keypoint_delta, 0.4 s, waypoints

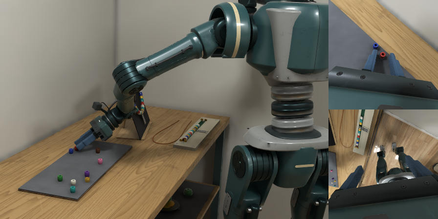R 299 240 1621, 0 100 0, 97 0 24, 110. L -280 572 1469, -77 58 -28, -33 2 94, 31. Base. Camera 601, 1 28 96, 100 -4 0

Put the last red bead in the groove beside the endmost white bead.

R500500500 L499507499500500501500500501 B500500500
